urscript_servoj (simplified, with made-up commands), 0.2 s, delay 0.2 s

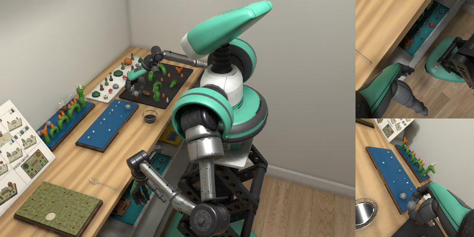R joints 25 50 -20 118 54 -72 6, 485 -204 102, 3 3 -100, 87 49 4, 20, tips 15 27 124, 24 63 125, 7 62 125, -10 43 56, -22 41 51. L joints -34 45 9 140 45 -95 13, 181 268 -27, -61 10 -78, -74 26 61, 96, tips 15 12 123, 21 -106 124, 4 -106 125, -13 -107 122, -28 -104 102. Torso joints 292. Base. Camera -190 1032 1035, 27 -74 -62, -94 -35 1
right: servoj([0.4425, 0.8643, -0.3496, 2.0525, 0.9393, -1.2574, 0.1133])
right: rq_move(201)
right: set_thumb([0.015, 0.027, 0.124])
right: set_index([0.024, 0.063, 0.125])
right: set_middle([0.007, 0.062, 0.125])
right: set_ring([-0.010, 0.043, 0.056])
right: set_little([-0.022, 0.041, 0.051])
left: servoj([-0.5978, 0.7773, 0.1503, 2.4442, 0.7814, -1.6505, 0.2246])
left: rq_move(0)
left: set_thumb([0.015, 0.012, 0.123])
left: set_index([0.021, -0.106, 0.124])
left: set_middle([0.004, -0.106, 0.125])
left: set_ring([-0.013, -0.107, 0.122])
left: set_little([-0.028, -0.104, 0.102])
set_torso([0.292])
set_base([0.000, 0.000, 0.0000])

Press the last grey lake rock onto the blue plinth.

right: servoj([0.5717, 0.6109, -0.5827, 1.9517, 0.6828, -1.2668, 0.2217])
right: rq_move(240)
right: set_thumb([0.017, 0.043, 0.119])
right: set_index([0.022, 0.054, 0.122])
right: set_middle([0.006, 0.055, 0.122])
right: set_ring([-0.010, 0.043, 0.055])
right: set_little([-0.021, 0.040, 0.052])
set_base([0.000, 0.000, -0.0001])
